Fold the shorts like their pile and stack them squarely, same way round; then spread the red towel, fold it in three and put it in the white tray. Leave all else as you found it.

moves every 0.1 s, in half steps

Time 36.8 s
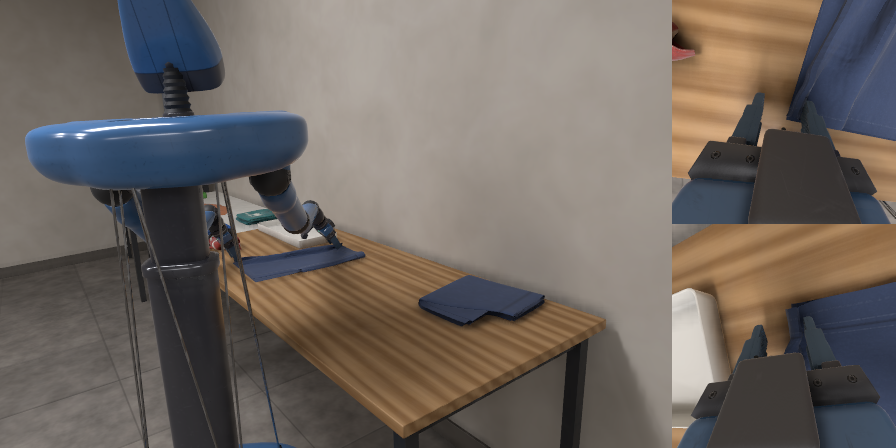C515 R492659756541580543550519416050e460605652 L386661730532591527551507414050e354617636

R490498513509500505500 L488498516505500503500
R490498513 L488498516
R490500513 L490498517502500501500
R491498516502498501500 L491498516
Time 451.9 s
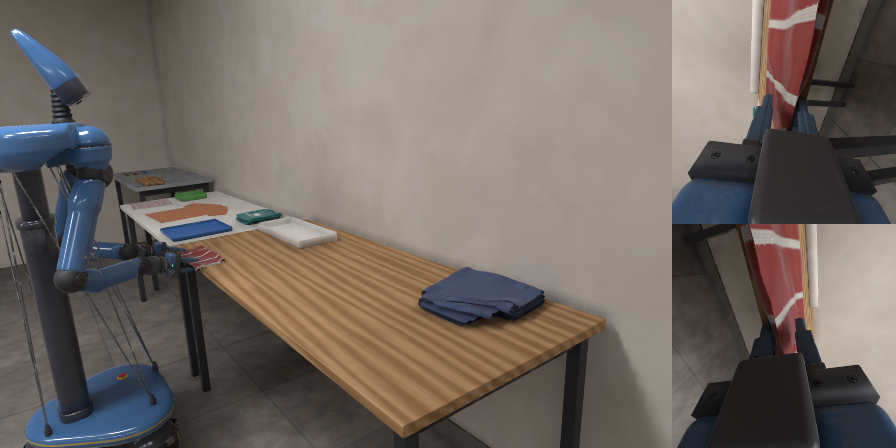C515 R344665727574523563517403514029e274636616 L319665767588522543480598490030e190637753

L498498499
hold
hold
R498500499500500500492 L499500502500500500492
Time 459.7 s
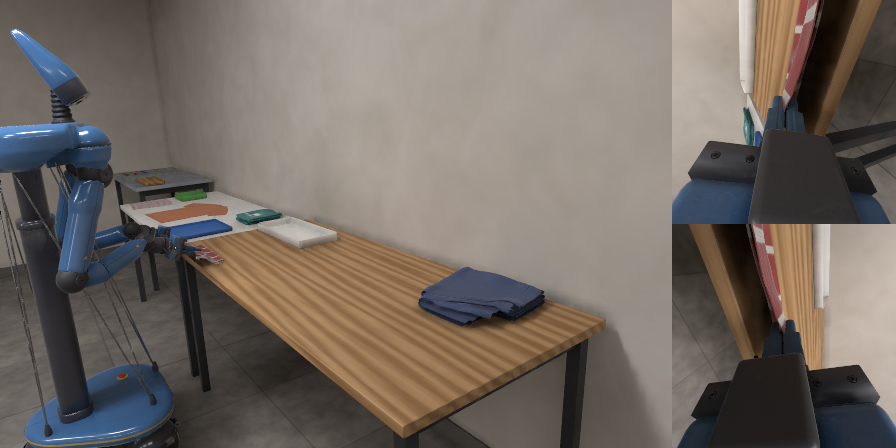C515 R348651730569540560532409525006e272638624 L322651769582540540465592480006e195640748

R522464515494500510500 L522464515492500509500
R523464516492500509500 L524464514492500509500
R525466517492500509500 L524466514494500510500
R525468517494500510500 L525468517494500510500
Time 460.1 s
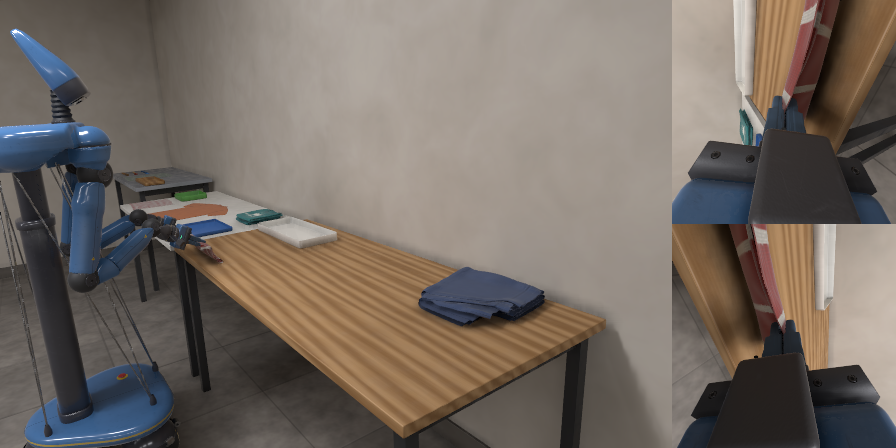C515 R353643733566549558539413529006e276643635 L327643772579548538458588476006e206643745

R525468517495500509500 L525468517494500510500
R525468517495500509500 L525468517495500509500
R525468517496500507500 L525468517497500505500
R526470515497500505500 L525470517497500505500
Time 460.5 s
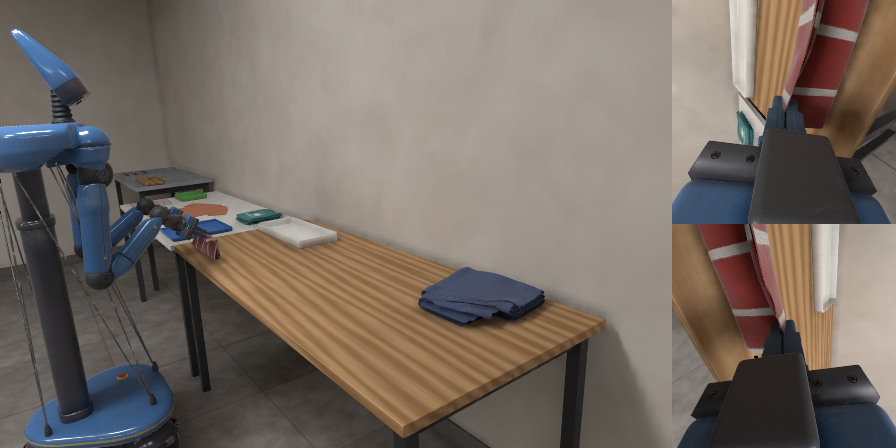C515 R359636737562555556544416533006e283646648 L333636776576554535453584473006e221646746

R528470516497502505500 L527470518497498505500
R528472519495502504500 L528472519497498505500
R528472519495500504500 L528472519497500505500
R528472519497500505500 L528472519495500504500
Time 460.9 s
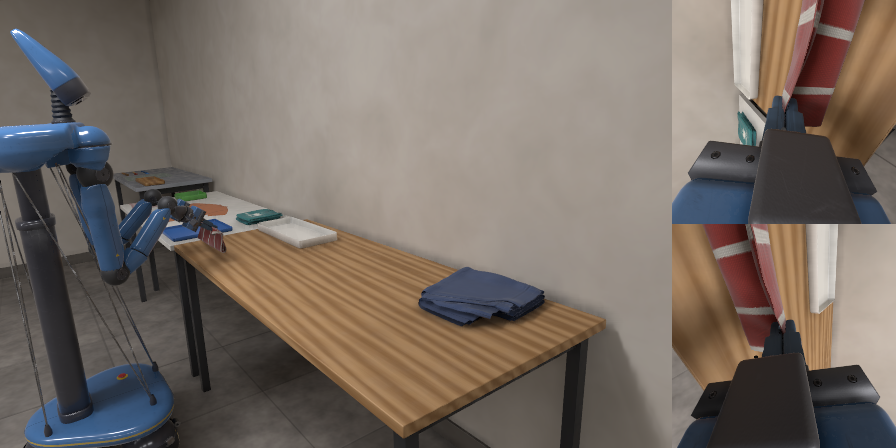C515 R364630740561558554547419534006e292646661 L338630780574558535450581470006e236646748

R528474519497500505500 L528474519495500504500
R527476518497500505500 L527476518497500505500
R525478517497500505500 L525478517497500505500
R524482514498500503500 L523482516498500503500
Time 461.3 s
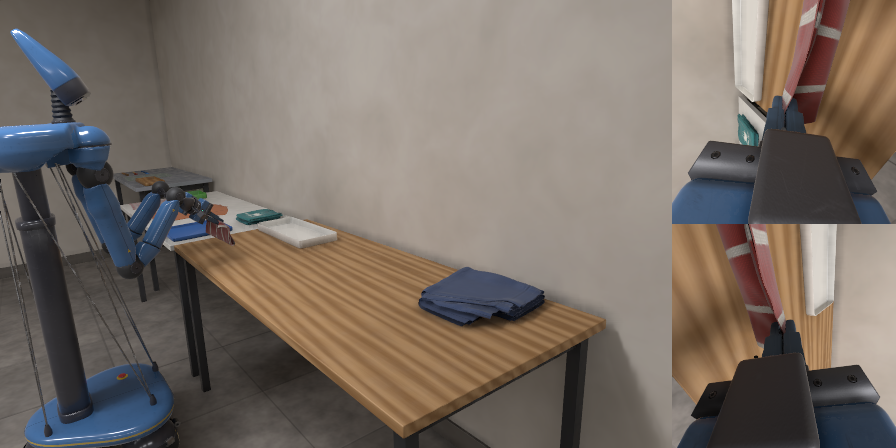C515 R371624745558562553551422537006e301644671 L345624784571562532446578468006e249644752

R518486513499500502500 L518486513499500502500
R513490510499500502500 L514490508499500502500
R509492505499500502500 L509492505
R503496502 L505496503
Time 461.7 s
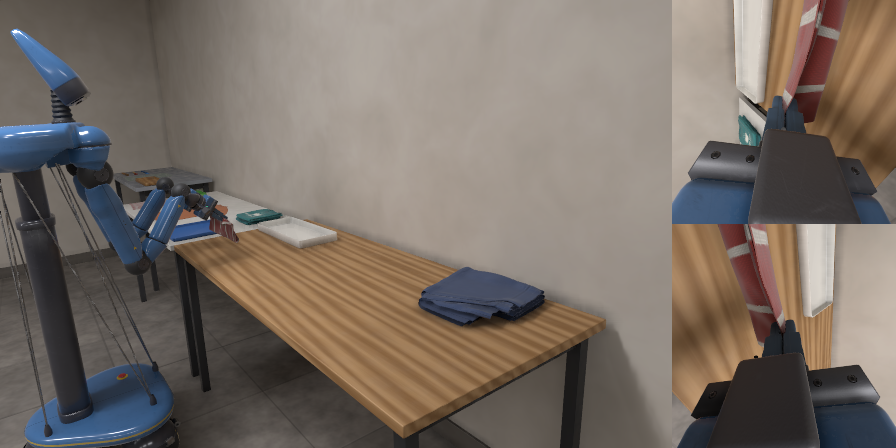C515 R374622747557564552552423537006e305643675 L349622786570563532445577467006e254643754

R502498501 L502498501
hold
R500498500
hold
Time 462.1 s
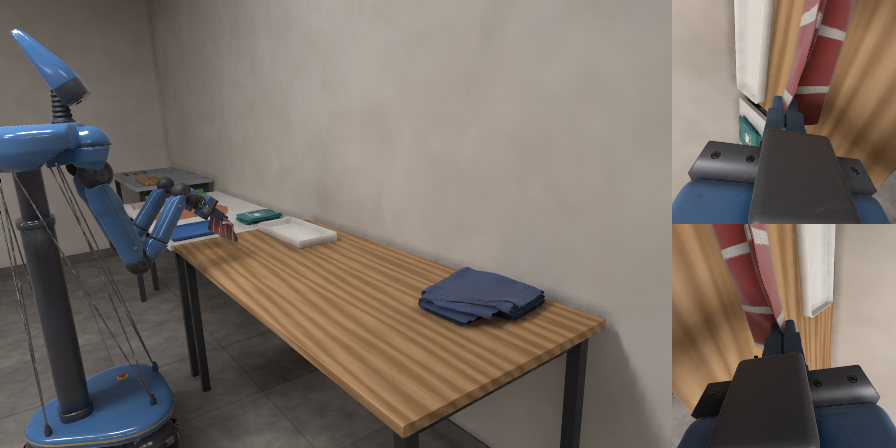C515 R375622747557564552552423537006e305643676 L349622787570563532445577467006e255642754

hold
R498498499
hold
hold
